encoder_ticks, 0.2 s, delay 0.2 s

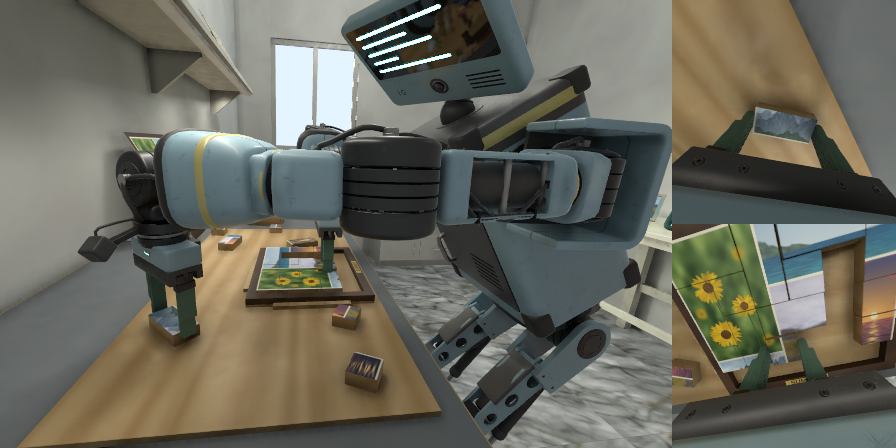R joints 130 8 -98 104 -83 82 -85, 412 34 45, 0 0 -100, -1 -100 0, 38. L joints 123 23 -94 57 93 -88 78, 664 211 33, -1 0 -100, 70 -72 0, 78. Torso joints 338. Base. Camera 488 651 291, -15 -96 -25, -99 14 4
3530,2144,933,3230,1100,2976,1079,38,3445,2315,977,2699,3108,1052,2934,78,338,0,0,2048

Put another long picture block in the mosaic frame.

3531,2144,933,3231,1100,2975,1080,53,3446,2315,978,2700,3108,1052,2934,70,338,0,0,2048
